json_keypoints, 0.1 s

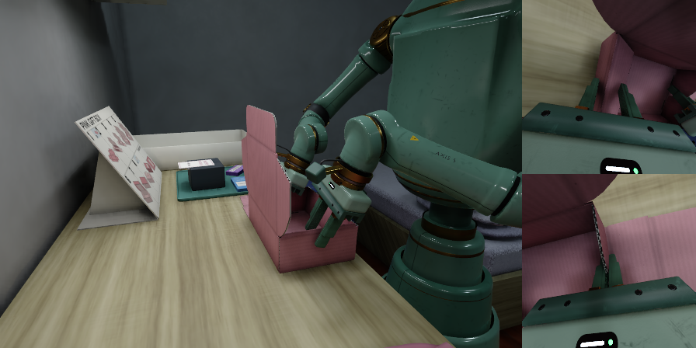R 450 -125 19, 48 0 -88, 0 -100 0, 3. L 433 103 67, 32 -23 -92, 1 -97 25, 36. Base. Camera 672 585 355, -25 -92 -30, -97 26 -1
{"right": {"points": [393.1, -125.1, 124.6, 450.4, -113.7, 19.2, 450.4, -136.4, 19.2]}, "left": {"points": [395.4, 130.8, 177.6, 433.7, 75.7, 74.3, 433.0, 129.9, 60.3]}, "base": [0.0, 0.0, 0.000]}

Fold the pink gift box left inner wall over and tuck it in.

{"right": {"points": [392.3, -123.6, 118.1, 448.7, -112.2, 12.3, 448.8, -132.2, 12.1]}, "left": {"points": [393.2, 115.0, 161.2, 439.0, 74.1, 54.5, 438.0, 128.4, 47.3]}, "base": [0.1, -0.2, -0.001]}
